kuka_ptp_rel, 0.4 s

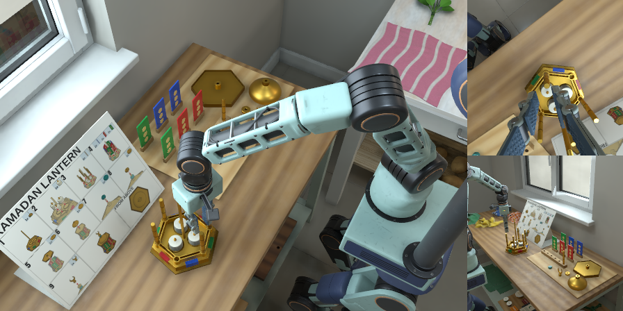R joints -61 28 -29 101 16 55 46, 412 305 191, 1 0 -100, 34 94 1, 26. Torso joints 344. Base. Camera 70 757 1242, 29 -51 -81, -87 -50 1

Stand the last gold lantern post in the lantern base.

PTP_REL {A1 8.51, A2 -1.90, A3 -1.88, A4 2.19, A5 -0.15, A6 0.19, A7 -16.07}
GRIP(28.5)
